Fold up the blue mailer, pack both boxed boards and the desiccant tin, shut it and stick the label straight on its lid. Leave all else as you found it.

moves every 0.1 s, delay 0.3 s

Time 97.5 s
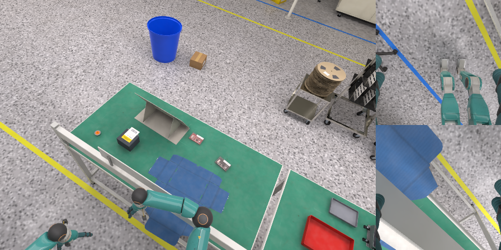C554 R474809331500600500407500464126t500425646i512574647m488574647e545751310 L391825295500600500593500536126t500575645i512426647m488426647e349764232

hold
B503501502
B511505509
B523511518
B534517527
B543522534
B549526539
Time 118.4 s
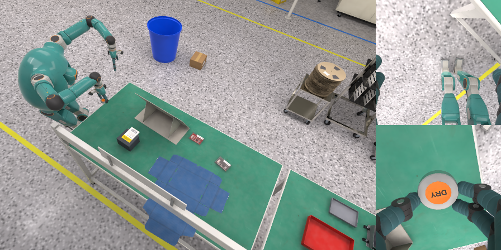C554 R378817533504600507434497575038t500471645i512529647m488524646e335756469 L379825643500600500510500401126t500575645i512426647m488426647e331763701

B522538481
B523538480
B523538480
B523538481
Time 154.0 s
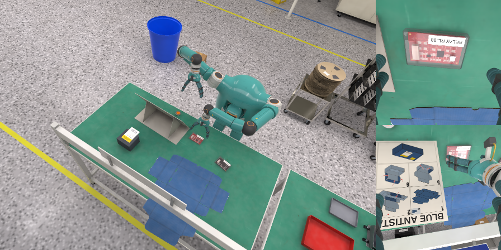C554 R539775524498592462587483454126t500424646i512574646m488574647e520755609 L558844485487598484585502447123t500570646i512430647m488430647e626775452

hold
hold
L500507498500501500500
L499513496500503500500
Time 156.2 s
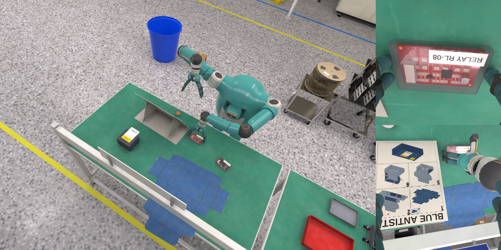C554 R539775524498592462587483454126t500424646i512574646m488574647e520755609 L556857483486598484584503445107t500563647i512439647m488439647e625783452

hold
hold
Lt500491501
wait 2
L502488498
L507474496
L519461490
L533456483e530470477
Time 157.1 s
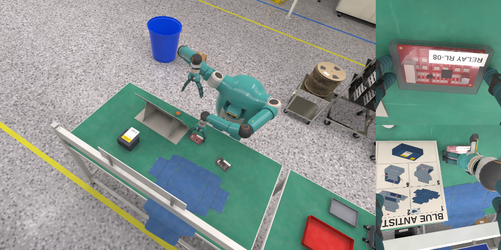C554 R539775524498592462587483454126t500424646i512574646m488574647e520755609 L557857483486598484584503445106t500563646i512440647m488440647e626782451

L547468476e543475470
L557484471e554485467
L562494470e560493469
L562494470e564493475
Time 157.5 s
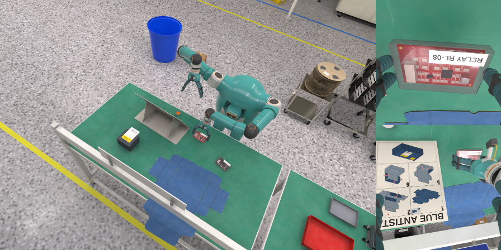C554 R539775524498592462587483454126t500424646i512574646m488574647e520755609 L567840477485598484583503445106t500563646i512440647m488440647e639771441

L562495470e567494481
L562494470501499499500e572494487
L563495469e574494495
L562495470e576493503
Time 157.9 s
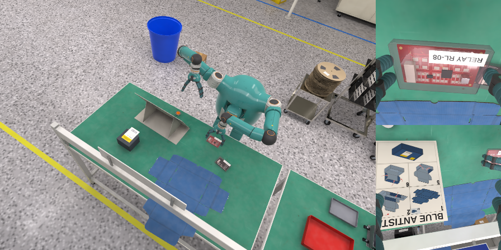C554 R539775524498592462587483454126t500424646i512574646m488574647e520755609 L593836463485598484583504445106t500563646i512440647m488440647e667768429

L562495470e577492512
L562494470
L562495470500499499500
L562494469
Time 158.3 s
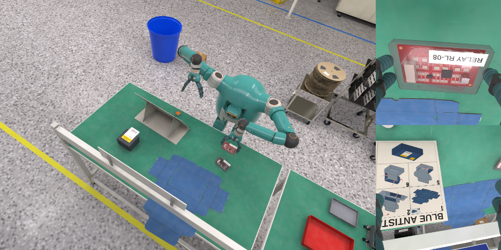C554 R539775524498592462587483454126t500424646i512574646m488574647e520755609 L621834449486598484584504446106t500563646i512440647m488440647e701764429

L562494469
L562494469
L562494470
L562495473
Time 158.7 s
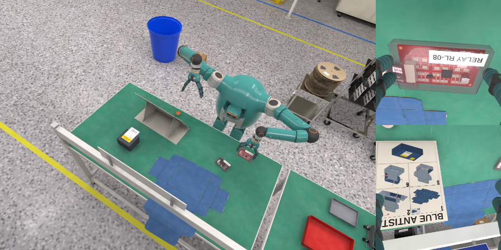C554 R539775524498592462587483454126t500424646i512574646m488574647e520755609 L647832435486598485584504446106t500563646i512440647m488440647e733762445

L561497488499499499500
L556499505e529493554
L536499512
L514500510500500500500
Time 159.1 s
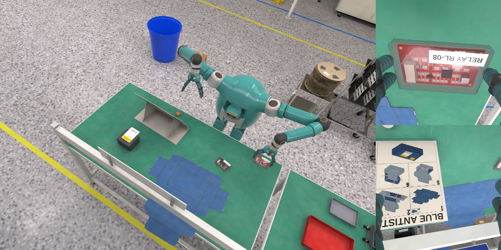C554 R539775524498592462587483454126t500424646i512574646m488574647e520755609 L674830423486598484584503447106t500563646i512440647m488440647e751758466

L504501507
L503501506
L504501507
L504501508
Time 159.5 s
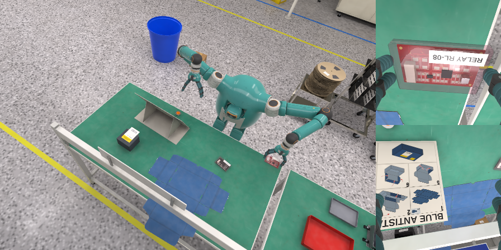C554 R539775524498592462587483454126t500424646i512574646m488574647e520755609 L687829427486598484585503447106t500563646i512440647m488440647e756757478

L503500508
L503500507
L503501507
L504501508
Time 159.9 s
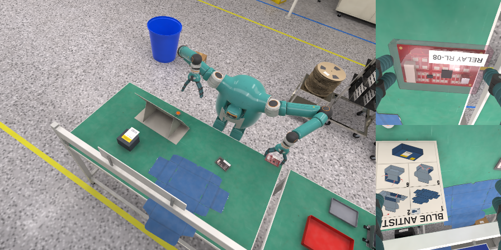C554 R539775524498592462587483454126t500424646i512574646m488574647e520755609 L689830430487598483585503447106t500563646i512440647m488440647e757756482

L504501508
L504501507
L504501507
L505501508501499501500e498487512
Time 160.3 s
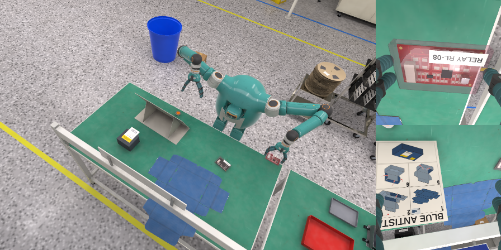C554 R539775524498592462587483454126t500424646i512574646m488574647e520755609 L691830433487598483585503447106t500563646i512440647m488440647e758756485

L506500508e490470514
L504500507500500499500e482460511
L501500505e483469505
L500500502500501500500e492486502
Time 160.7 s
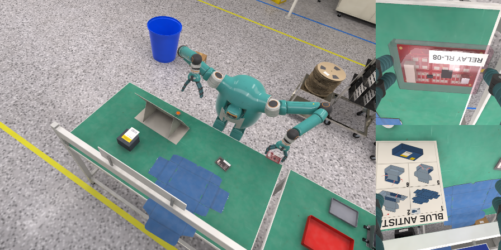C554 R539775524498592462587483454126t500424646i512574646m488574647e520755609 L693831436486598484585504448106t500563646i512440647m488440647e757749490

hold
hold
L501503499
L506515491
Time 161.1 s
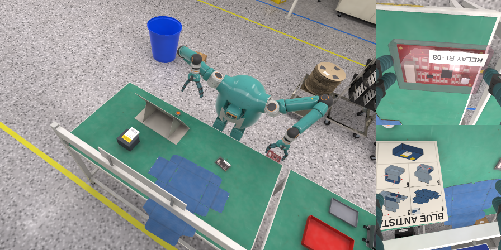C554 R539775524498592462587483454126t500424646i512574646m488574647e520755609 L693831438486598484585503447106t500563646i512440647m488440647e753741492

L512530483
L512539482
L509539487
L505536494
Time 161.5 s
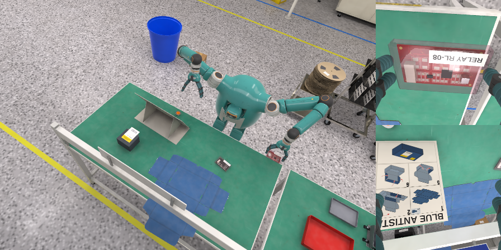C554 R539775524498592462587483454126t500424646i512574646m488574647e520755609 L695835435486598484585503447106t500563646i512440647m488440647e752743487

L502531498
L500522500
L500514500
L500507500
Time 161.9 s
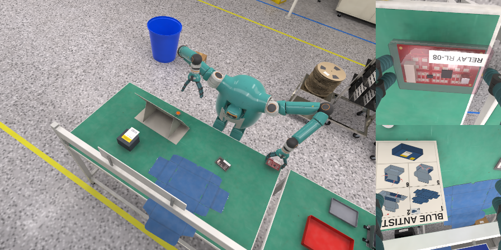C554 R539775524498592462587483454126t500424646i512574646m488574647e520755609 L698852431486598484585504447106t500563646i512440647m488440647e751748476

hold
hold
hold
Lt500496501i500503500m500503500
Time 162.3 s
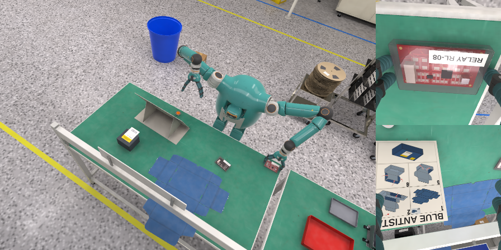C554 R539775524498592462587483454126t500424646i512574646m488574647e520755609 L698857430486598484585503447106t500563646i512440647m488440647e751750474

Lt500499500i500500501m500500501
Lt500501500i500498500m500499500
Lt500503500i500497500m500497500
Lt500504500i500497500m500496500
Lt500508500i500492500m500492500
Lt500506500m500493500
Li500495500
hold
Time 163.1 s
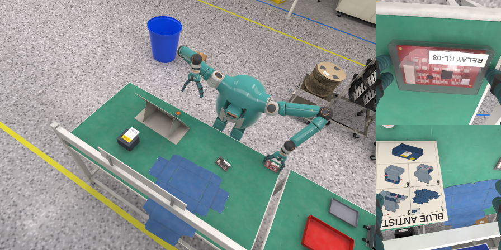C554 R539775524498592462587483454126t500424646i512574646m488574647e520755609 L698857430486598484585503447118t500569646i512434647m488434647e751750473

Lm500499500
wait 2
L500489500t500501500i500499500m500499500
L499475500
L492460500
